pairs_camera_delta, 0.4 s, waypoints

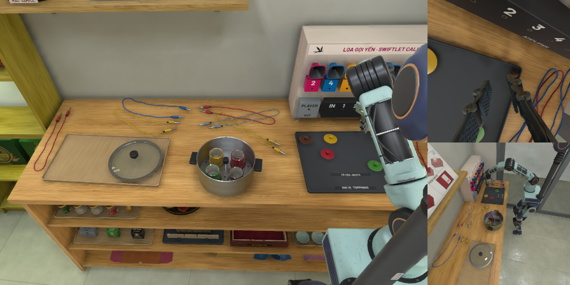R 644 -72 1289, 32 51 80, 78 -62 8, 30. Base. Camera 1006, -3 -68 -73

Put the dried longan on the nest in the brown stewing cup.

position x=+44 y=-6 z=+12 rotation rx=+1.5 ry=+3.0 rz=+1.7 | base forward=+0 left=+0 turn_left=+0.0
